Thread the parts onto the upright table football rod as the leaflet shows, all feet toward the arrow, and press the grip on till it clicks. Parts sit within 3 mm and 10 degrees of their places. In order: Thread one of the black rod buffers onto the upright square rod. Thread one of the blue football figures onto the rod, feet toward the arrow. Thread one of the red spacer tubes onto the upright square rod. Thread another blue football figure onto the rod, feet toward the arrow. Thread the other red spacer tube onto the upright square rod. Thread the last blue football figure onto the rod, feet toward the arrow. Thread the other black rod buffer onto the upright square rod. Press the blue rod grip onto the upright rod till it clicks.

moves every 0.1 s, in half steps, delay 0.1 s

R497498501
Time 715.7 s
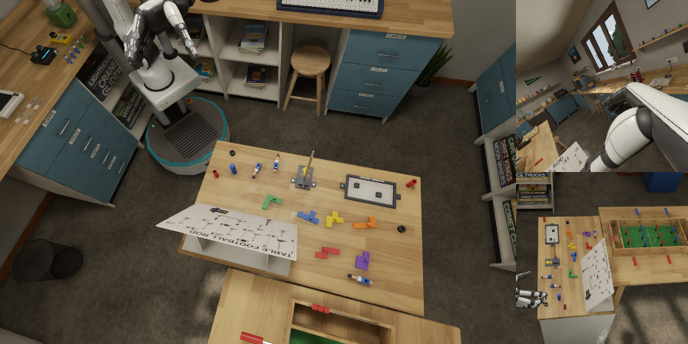C565 R426612396514540410404483478136t521485675i530648677m506649678r482650673l460647646e352604502

B500501497
B501504490
R498500499 B502508480
B503512471
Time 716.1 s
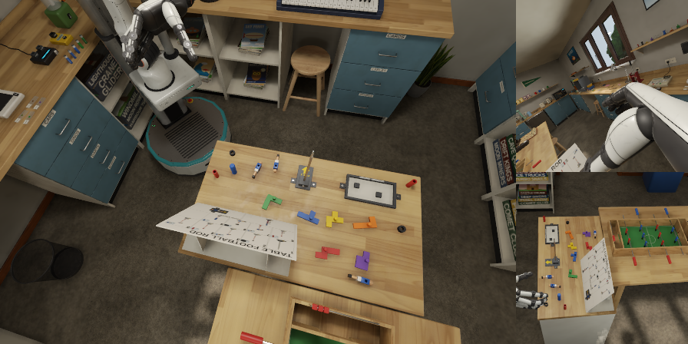C565 R423612393510540409403483482136t521484675i530648677m506649678r482650673l460647646e353604502

B504516462
B505520453
B506523444
B507525437
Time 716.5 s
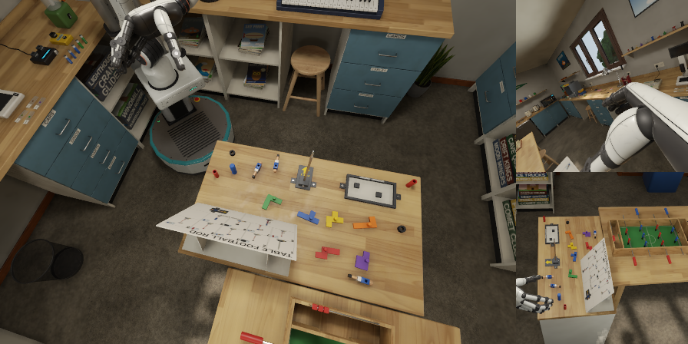C565 R412612386496540409402483497136t521484675i530648677m506649678r482650673l460647646e359604504

B508527432
B508529428
B509530424
B509532421
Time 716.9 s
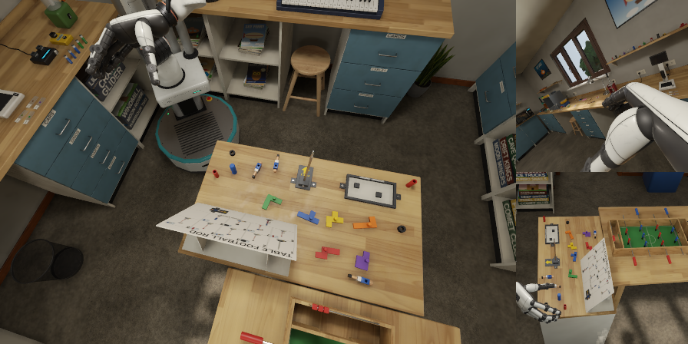C565 R396612379478540411403483516136t521484675i530648677m506649678r482650673l460647646e368604505

B510532420
B510532420
B509531423
B508530425
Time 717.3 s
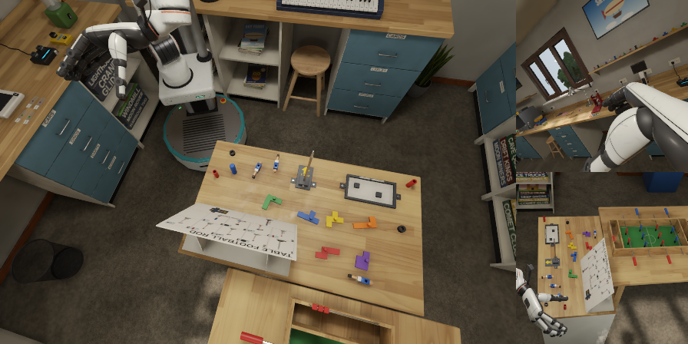C565 R375612374457540419410483539136t521484675i530648677m506649678r482650673l460647646e379604503

B508528430
B507526435
B506524441
B506521449
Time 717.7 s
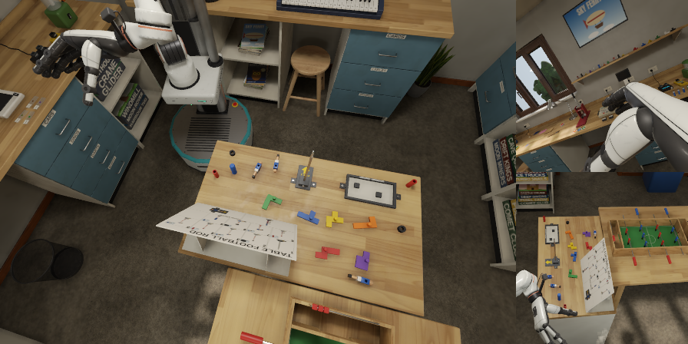C565 R356612375440540431421483558136t521484675i530648677m506649678r482650673l460647646e387604500

B505517457
B504513466
B502510475
B501506485
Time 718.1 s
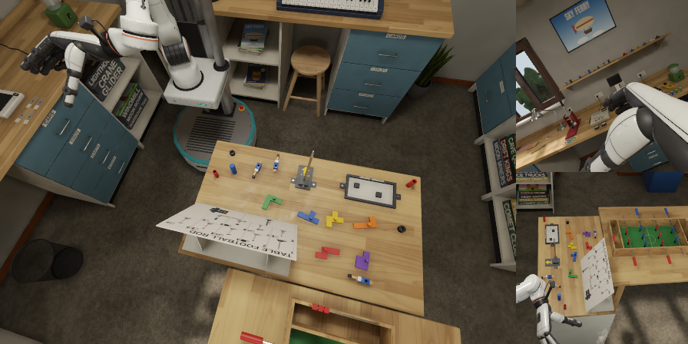C565 R348612376435540436426483565136t521484675i530648677m506649678r482650673l460647646e391604498

R499498503 B500503494
B500504499
B500510500
B500517500
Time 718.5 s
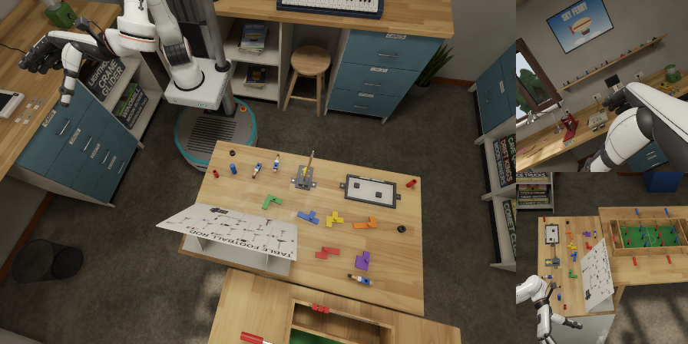C565 R348612376434540437427483566136t521484675i530648677m506649678r482650673l460647646e393604497

B499523500
B499530500
B498535500
B498541500
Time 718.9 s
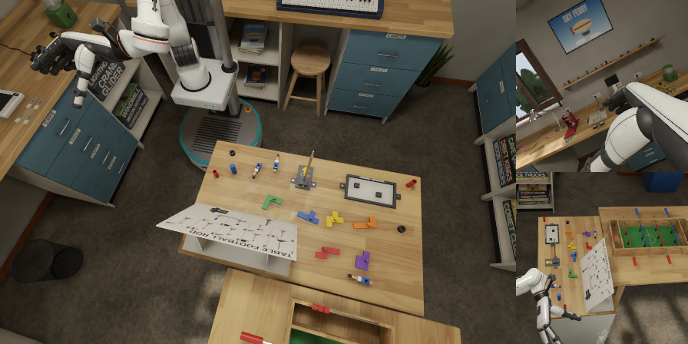C565 R361612373434540437427483566136t521484675i530648677m506649678r482650673l460647646e405604495

B498547500
B498552500
B498556500
B498560499
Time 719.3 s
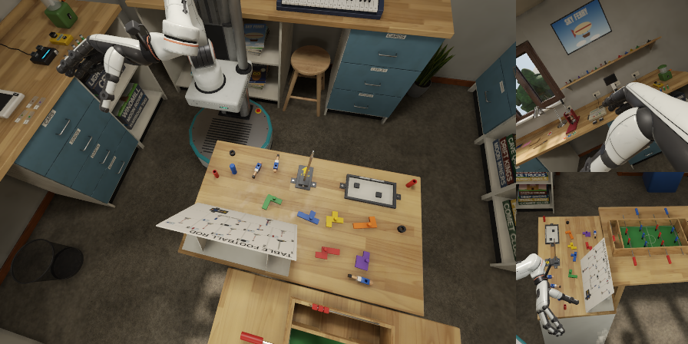C565 R383612369434540437427483566136t521484675i530648677m506649678r482650673l460647646e427604491

B498563499
B498566500
B498568500
B497570499
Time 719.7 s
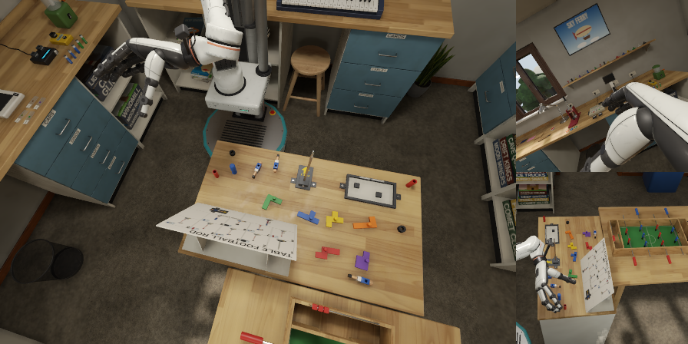C565 R415612363434540437427483566136t521484675i530648677m506649678r482650673l460647646e455604485

B497571499
B497572499
B498572500
B498572500
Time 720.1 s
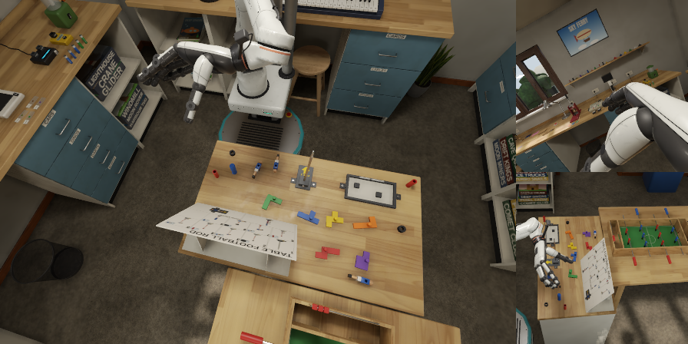C565 R442612357433540437427483566136t521484675i530648677m506649678r482650673l460647646e487604478

B497570499
B497568499
B498565500
B498562500
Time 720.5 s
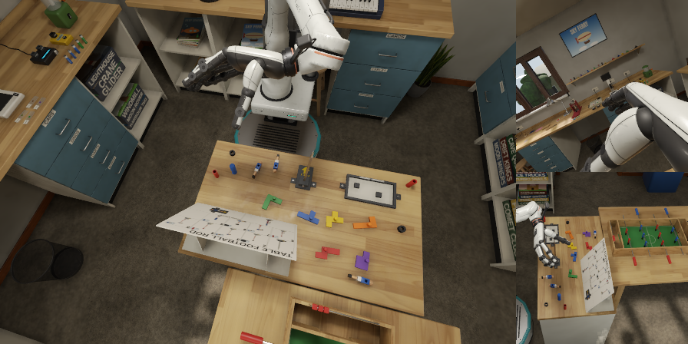C565 R475612351433540437427483566136t521484675i530648677m506649678r482650673l460647646e516604472

B498557499
B498554499
B498550500
B498545500
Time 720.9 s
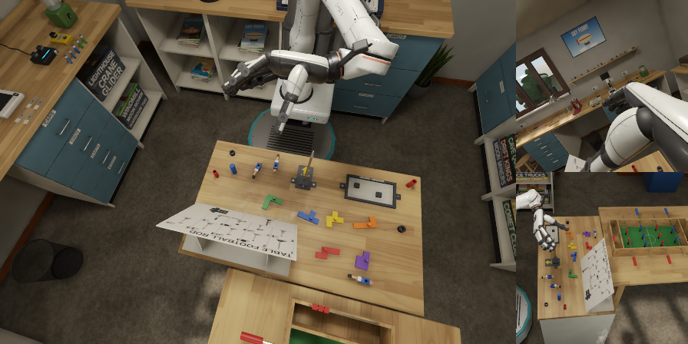C565 R497612346433540437427483567136t521484675i530648677m506649678r482650673l460647646e540604467

B498538500
B499533500
B499527500
B499521499
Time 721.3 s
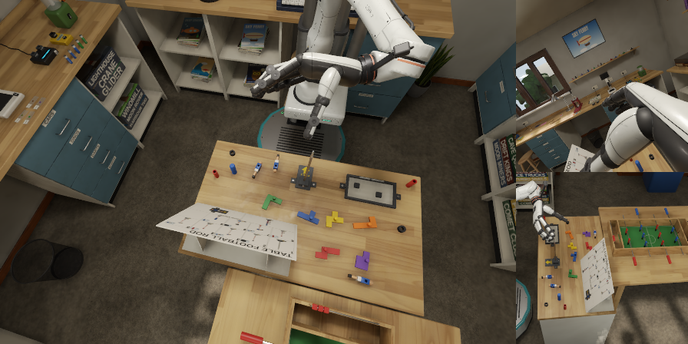C565 R509612343433540438427483567136t521484675i530648677m506649678r482650673l460647646e554604464

B500514499
B500507500
hold
hold
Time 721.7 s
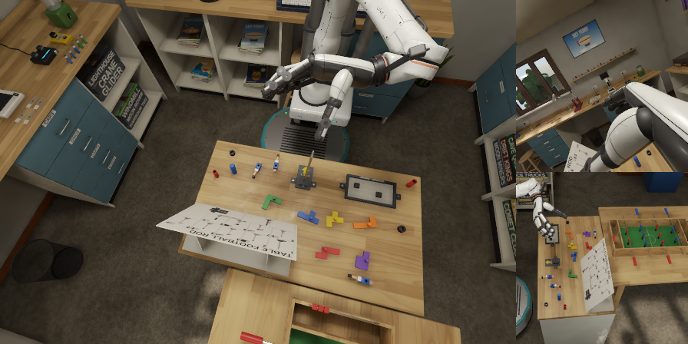C565 R512612343433540438428483567136t521484675i530648677m506649678r482650673l460647646e558604464

hold
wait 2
Ri499500500m500491500r500498500
Ri496500500m500463493r500472500l501489505
Ri493500499m501428466r501427480l505450508
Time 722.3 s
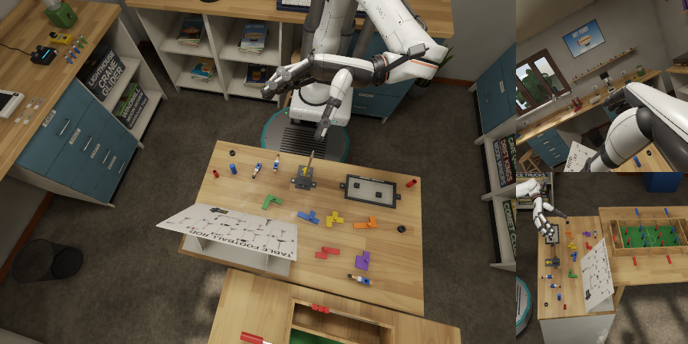C565 R513612343433540438427483567136t521485675i529649677m506643678r482648673l460647646e558604464

Ri493500499m503427436r503413438l510415480
Rm503456444r503443427l509424439
Rm502486469r503481450l507464438
Rm501497490r501499484l501496461
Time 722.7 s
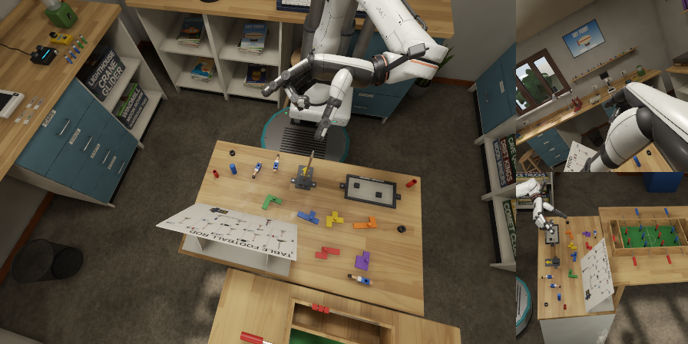C565 R513612343433540438427483567100t521484675i522648676m508563615r485557606l471554609e558604464

Rm500499492r500500497l500501491
Rr500501494l500500494
Rr500500497l500500497
Rr500500497
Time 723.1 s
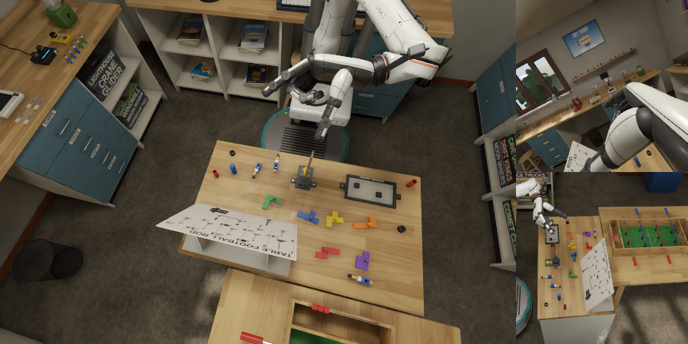C565 R513612343433540438427483567100t521484675i522648676m509562606r486557596l470555587e558604464

Rr500500498
Rl500500499
R497502504t500502501i500491502
R485520511503500496500t500507501i500485502
R472544520506500495500t500512501i500483501
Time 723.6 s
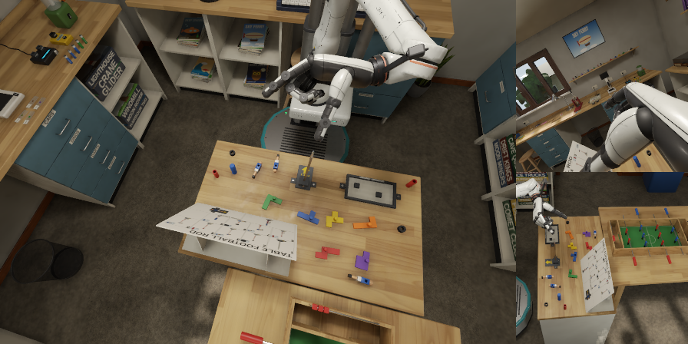C565 R511614344434542438427483567093t521486676i522639678m508562605r486557594l470555585e558604465

R461566529509500491500t500514501i500487500
R454580534513500485500i500488500
R450588539515500484500i500486500
R451588541515500484500t500503498i500487500
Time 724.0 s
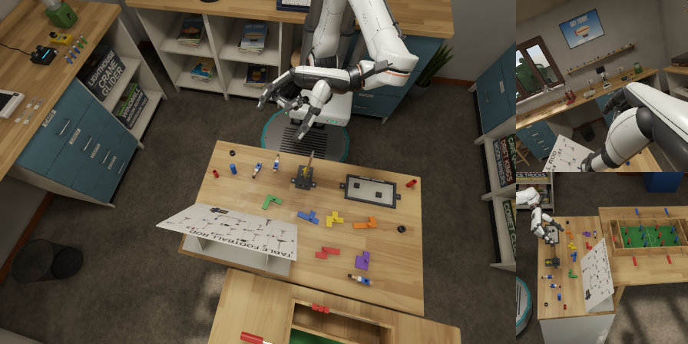C565 R502631350438552442426484565070t522501677i522621678m508562605r486557594l470555585e557604472

R452588540515502484500t500508499i500488500
R452586540512502483500t500511500i500488500
R451588538510504484500t500512500i500488500
R452588540511504486500t500512500i500488500
